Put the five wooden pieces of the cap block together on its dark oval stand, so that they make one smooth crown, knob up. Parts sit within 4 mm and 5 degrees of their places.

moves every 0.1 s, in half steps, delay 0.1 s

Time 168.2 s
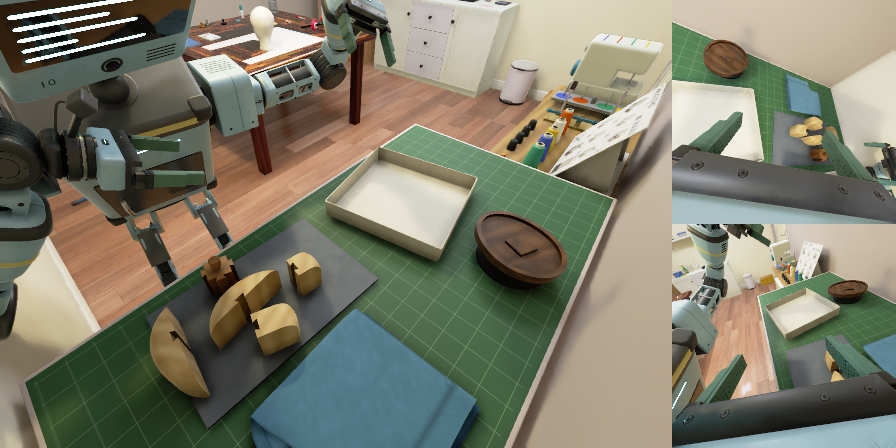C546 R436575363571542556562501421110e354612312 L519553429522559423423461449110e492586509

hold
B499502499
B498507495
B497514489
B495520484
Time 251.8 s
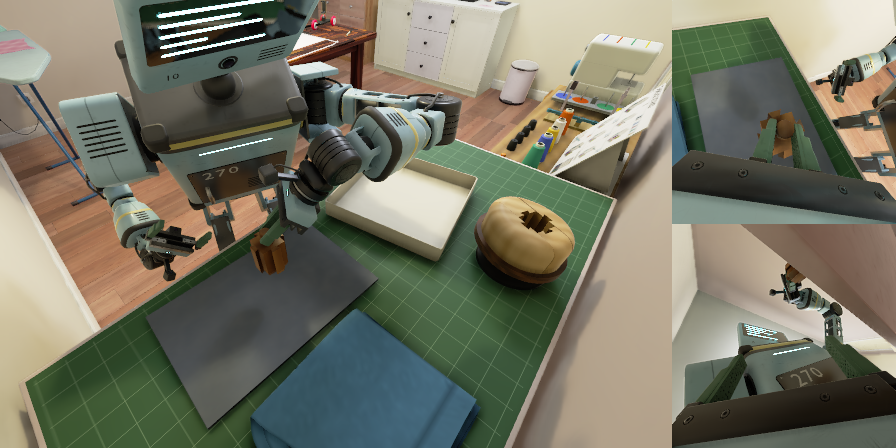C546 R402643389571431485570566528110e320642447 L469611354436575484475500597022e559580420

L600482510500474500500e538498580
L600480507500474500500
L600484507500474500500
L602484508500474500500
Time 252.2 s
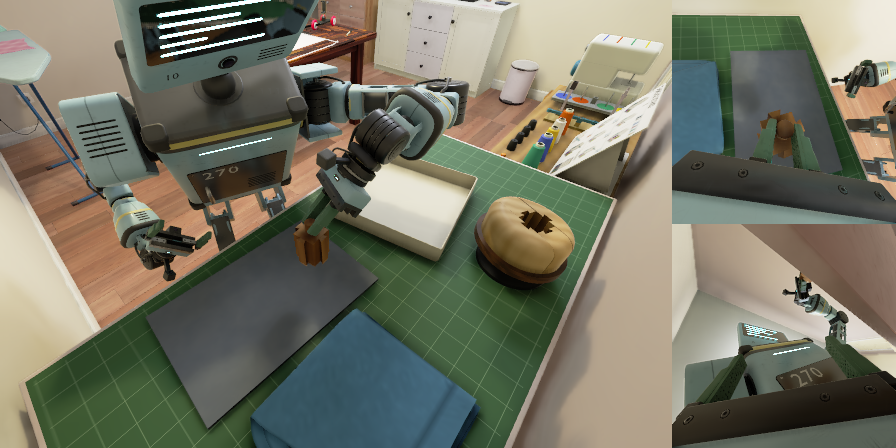C546 R402643389571431485570566528110e320642447 L489607356440575473458500591022e565580433

L603480509500472500500
L602482508501472498500
L602482508501474498500e507496558
L602482508500474500500
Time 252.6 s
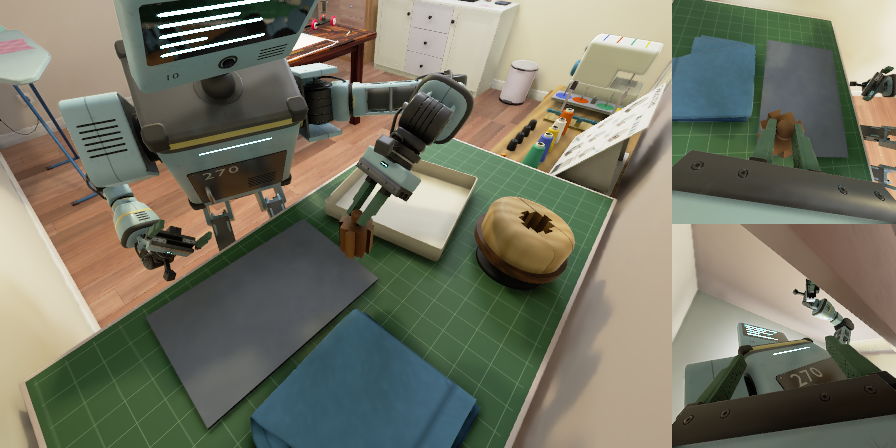C546 R402643389571431485570566528110e320642447 L511604358447575461440499580022e569582449

L603480509500474500500
L602480508500472500500
L602482508500472500500
L603484509500474500500
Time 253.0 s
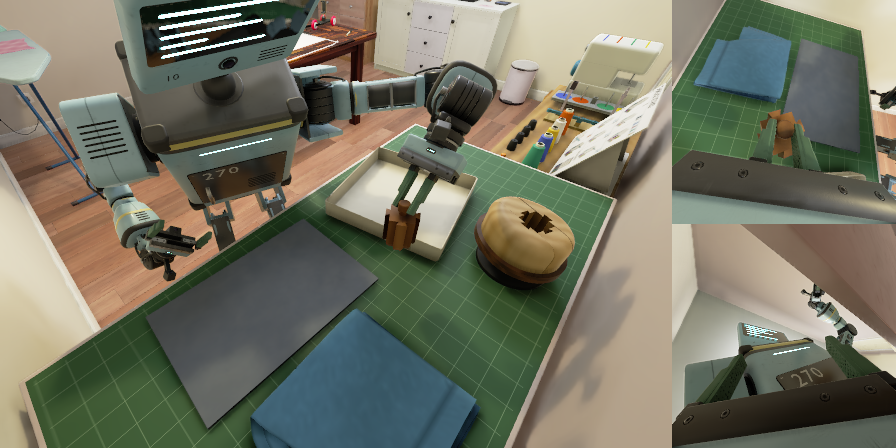C546 R402643389571431485570566528110e320642447 L537599360457575450423499564022e570583461

L603482509500474500500
L605482508500472500500e498492522
L605482508500472497500
L605480511500474497500
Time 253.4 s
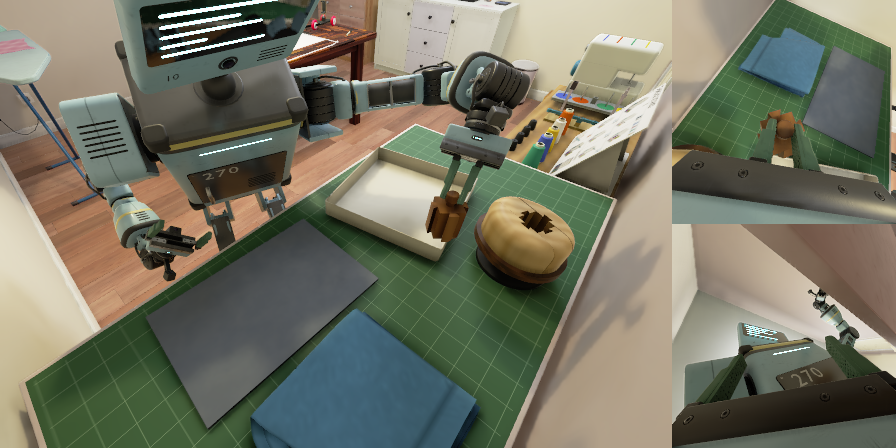C546 R402643389571431485570566528110e320642447 L557596362466575443413499550022e570582465

L604482512500474500500
L605482511500472500500
L603482509500472500500
L603484509500476500500
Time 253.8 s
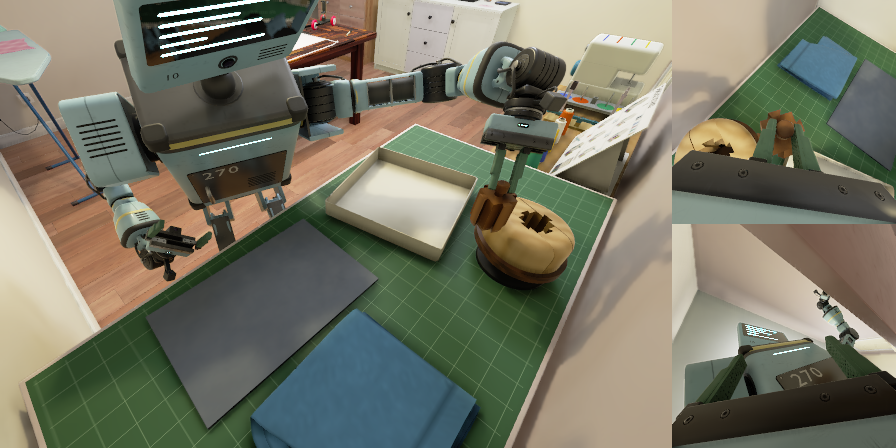C546 R402643389571431485570566528110e320642447 L580592365479575438405499531022e570582466

L602488511498480499500
L588502510500486497500
L573512508501492498500
L544520503e499496486
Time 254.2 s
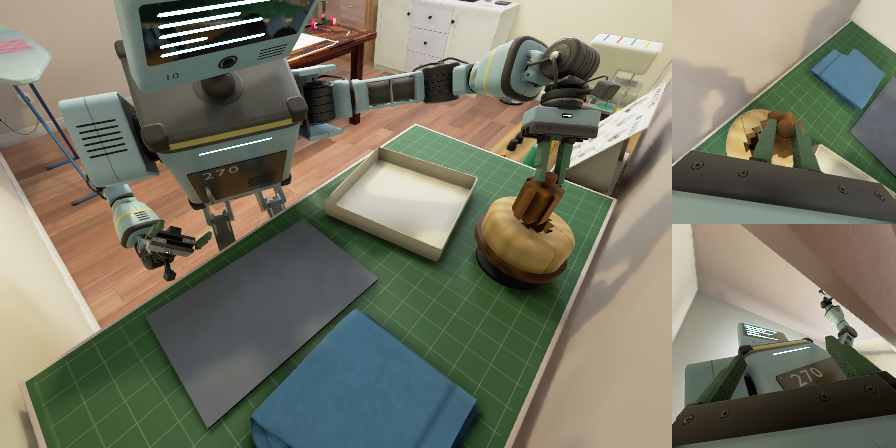C546 R402643389571431485570566528110e320642447 L602590368489575435401499516022e570580462

L520522501
L506514502
L502506501
hold
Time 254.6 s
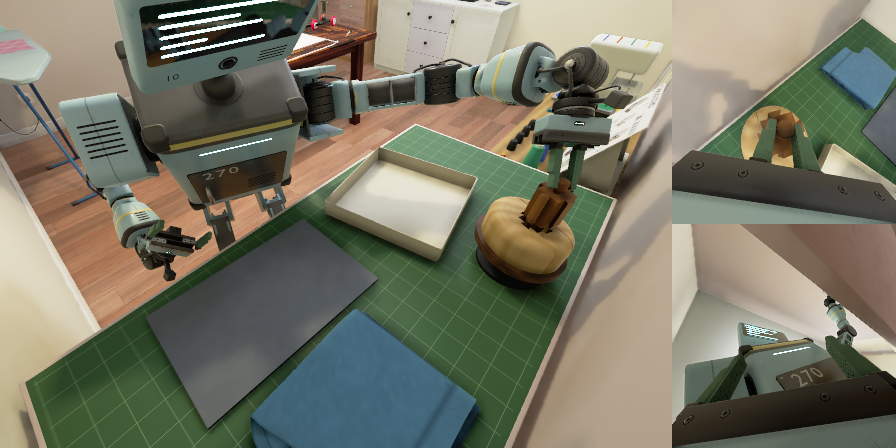C546 R402643389571431485570566528110e320642447 L609594369489575435401499515022e570580461

hold
hold
L499504502499500502500
L499510504497500503500
L500512503
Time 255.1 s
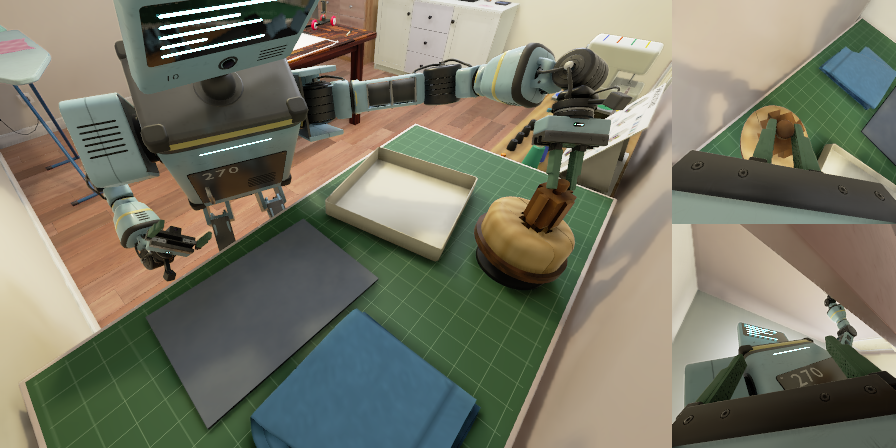C546 R402643389571431485570566528110e320642447 L608595368489575435401499515022e570581461

L500510500
L500510500
L499512502
L500518500
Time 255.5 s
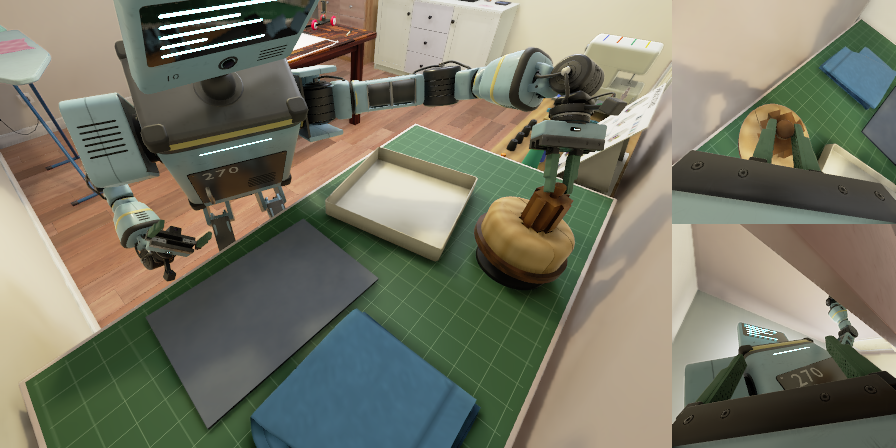C546 R402643389571431485570566528110e320642447 L608597369488574434401498515022e570582462

L502520501
L502520501
L500520500
L502514501
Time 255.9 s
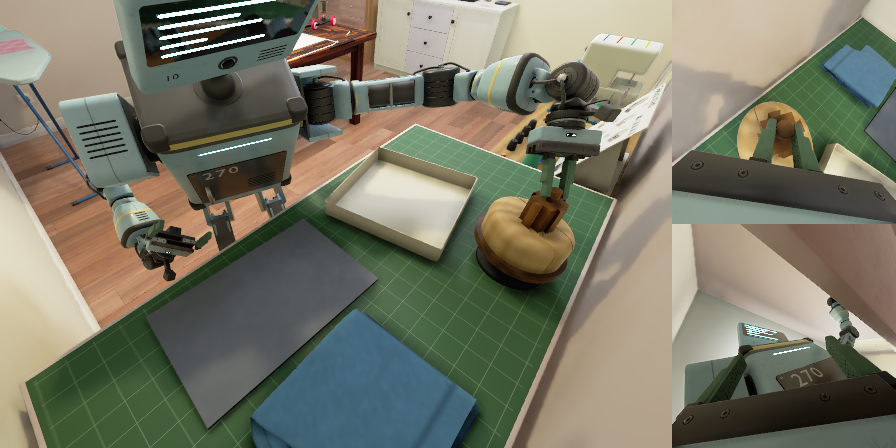C546 R402643389571431485570566528110e320642447 L608600369488574434401498515022e570583463

L502506501
hold
hold
L500512500
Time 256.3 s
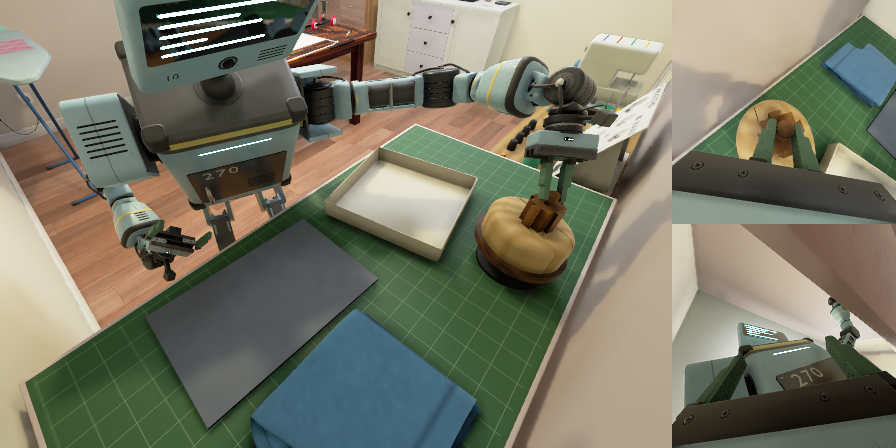C546 R402643389571431485570566528110e320642447 L608602369488574434401498515022e570584464

L500524500
L502536501
L500542500
L500544500
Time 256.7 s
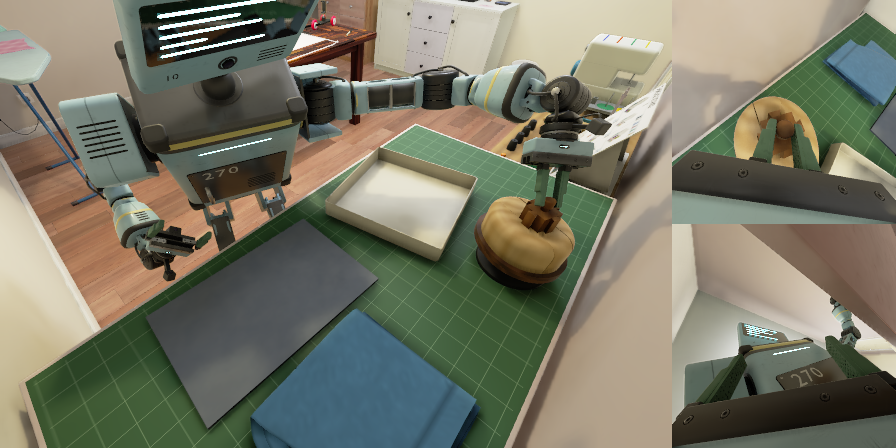C546 R402643389571431485570566528110e320642447 L608608369488574434401498515022e570586465

L502540501
L502532501
L500526500502500501500
L500518500
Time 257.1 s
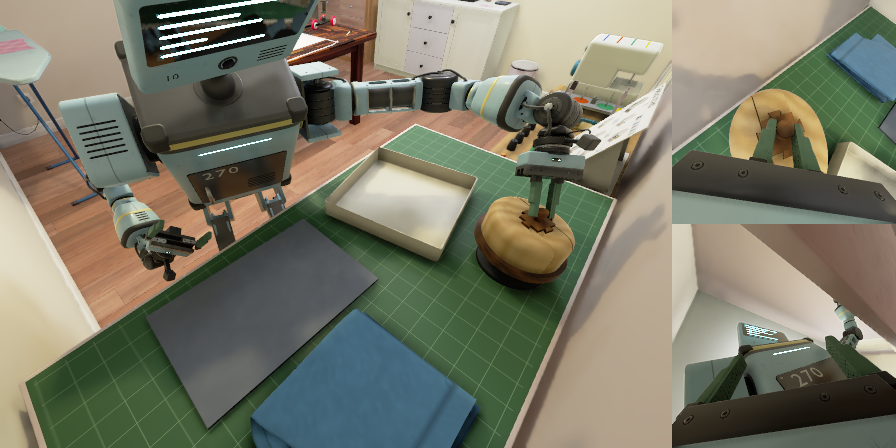C546 R402643389571431485570566528110e320642447 L608615369488574434401498515022e570588466

L500514500
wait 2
L500506500
L500502500503500500520
hold
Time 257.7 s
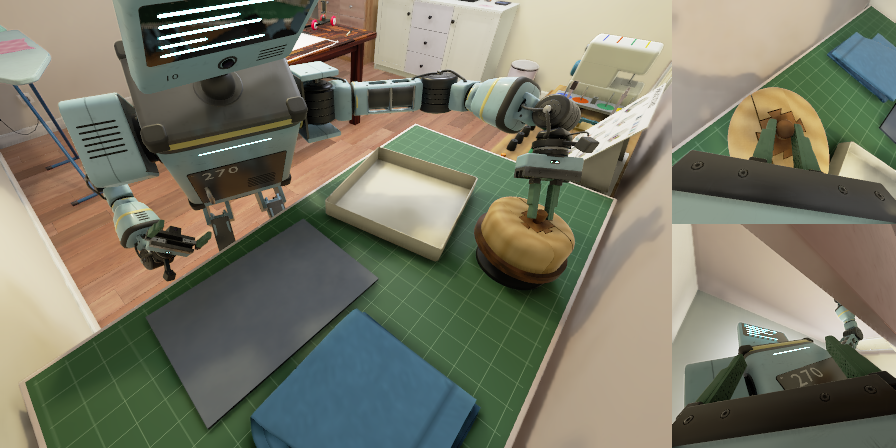C546 R402643389571431485570566528110e320642447 L608615369488574434401498515022e570588467

hold
L500498500
L500496500
L500484500
